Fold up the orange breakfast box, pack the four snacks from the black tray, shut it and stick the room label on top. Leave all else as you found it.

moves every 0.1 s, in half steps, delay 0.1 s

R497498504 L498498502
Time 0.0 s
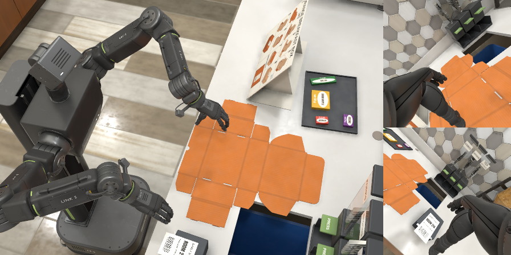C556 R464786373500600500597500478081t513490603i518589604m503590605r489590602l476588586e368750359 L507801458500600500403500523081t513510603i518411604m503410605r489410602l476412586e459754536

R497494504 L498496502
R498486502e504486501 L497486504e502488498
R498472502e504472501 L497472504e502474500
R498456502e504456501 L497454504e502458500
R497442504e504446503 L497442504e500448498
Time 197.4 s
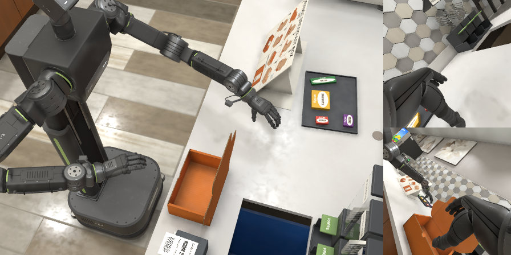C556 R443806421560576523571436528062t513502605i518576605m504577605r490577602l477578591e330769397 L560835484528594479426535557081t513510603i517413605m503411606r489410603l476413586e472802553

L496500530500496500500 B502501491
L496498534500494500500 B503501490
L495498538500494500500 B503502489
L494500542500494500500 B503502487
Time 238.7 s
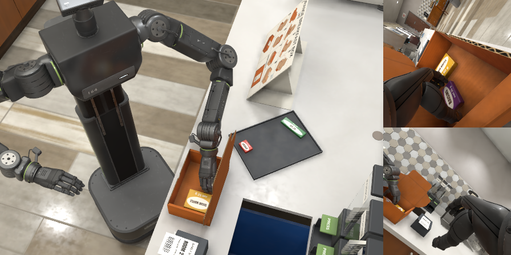C556 R400793396561576480573436477062t513502605i518576605m504577605r490577602l477578591e296756448 L506853432525597492532500595069t513501604i517420605m503420606r490420602l477420590e518792527

hold
L500470502
L500438502
L500408502
L501394506500498502500
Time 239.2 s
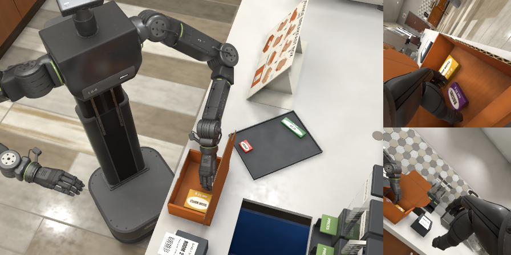C556 R400793396561576480573436477062t513502605i518576605m504577605r490577602l477578591e296756448 L506845432525596491532500595069t513501604i517420605m503420606r490420602l477421590e520790528

L505392527499492504500
L510404547499488504500
L510434545499488504500
L507464530
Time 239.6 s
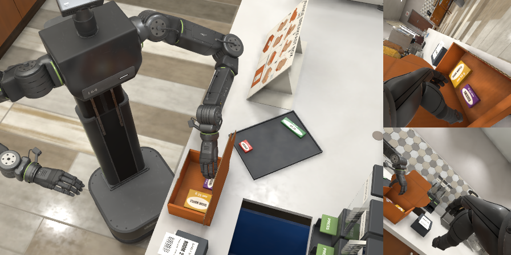C556 R400793396561576480573436477062t513502605i518576605m504577605r490577602l477578591e296756448 L507829437524597492527501596069t513501604i517420605m503420606r490420602l477421590e524782534

hold
hold
hold
hold
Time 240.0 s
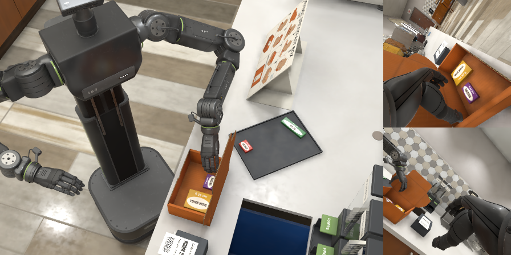C556 R400793396561576480573436477062t513502605i518576605m504577605r490577602l477578591e296756448 L507828438523597493525501597069t513501604i517420605m503420606r490420602l477421590e525781535

L508496544499488504500t500503500i500498500m500498500r500498500l500496498
L519494585499478508500
L526494619498468510500t500502500r500498500
L528494630500466512500l499497499
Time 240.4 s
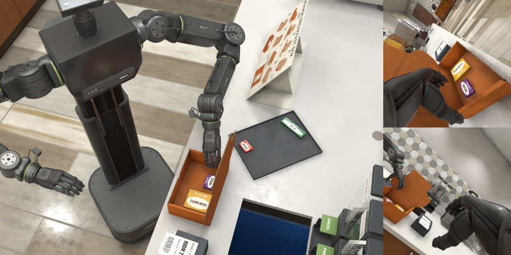C556 R400793396561576480573436477062t513502605i518576605m504577605r490577602l477578591e296756448 L510827448521598494515503599073t513504604i517418605m503418606r489418602l478420590e526774545

L530496632500464512500
L531496628500464512500
L542496620500462512500
L558496611499462514500
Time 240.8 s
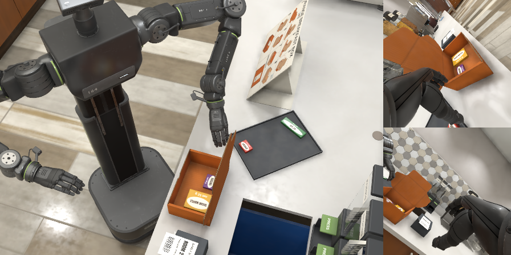C556 R400793396561576480573436477062t513502605i518576605m504577605r490577602l477578591e296756448 L515827469515599497494504600073t513504604i517418605m503418606r489417602l477417589e526750558

L583498587501462514500
L603504558501460514500
L608522518499458514500
L603544483500458512500
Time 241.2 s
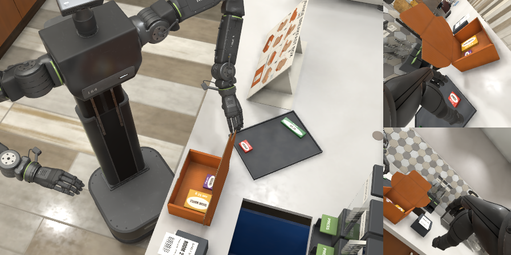C556 R400793396561576480573435477062t513502605i518576605m504577605r490577602l477578591e296756448 L530828480507600499472503596073t513504604i517418605m503418606r489417602l477417589e525735559

L583564450498458512500
L561576434500462512500
L535566445499474508500
L512550468
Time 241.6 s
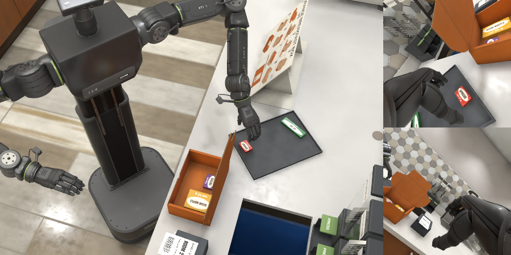C556 R400793396561577480573436477062t513502605i518576605m504577605r490577602l477578591e296756448 L542839472500600499452500588073t513504604i517418605m503418606r490417602l477417589e526757557

L500528488
hold
hold
hold
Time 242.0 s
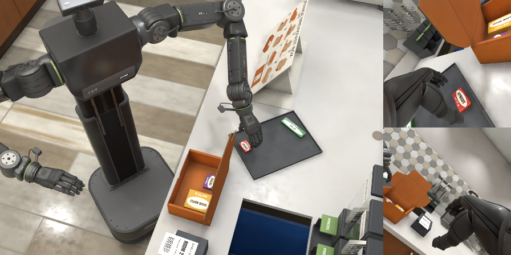C556 R400793396561576480573436477062t513502605i518576605m504577605r490577602l477578591e296756448 L542842470500600499450501587073t513504604i517418605m503418606r490417602l477417589e525762556

hold
L498526500500496500500e500516492
L496550499500492500500e492542488
L496564499
